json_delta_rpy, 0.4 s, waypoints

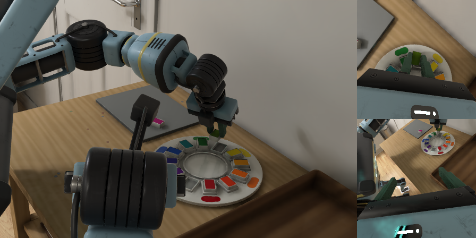R 389 -204 1087, 14 79 -60, 98 -19 -2, 110. L 690 223 879, 32 32 -89, 72 -69 1, 23. Base. Camera 304 -690 1474, 26 83 -50, 96 -26 6

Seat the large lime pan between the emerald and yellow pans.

{"right": {"position": {"x": -0.2, "y": 0.1, "z": 0.1}}, "left": {"position": {"x": 7.4, "y": -18.6, "z": -8.0}, "rotation": {"roll": 0.0, "pitch": 0.0, "yaw": 1.0}, "grip": 0.17}, "base": {"forward": -0.1, "left": 0.1, "turn_left": 0.0}}
